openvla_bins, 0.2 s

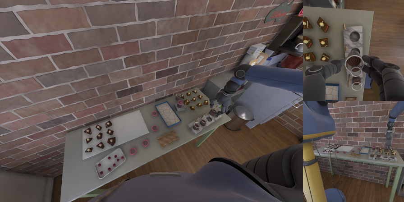R 530 69 882, 1 65 76, 41 69 -60, 44, tips 0 -33 176, 15 33 178, -15 34 178. Base. Camera 883, -1 -65 -76

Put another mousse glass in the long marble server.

129 149 147 128 118 116 48 128 128 128 128 128 128 128 128 128 128 128 128
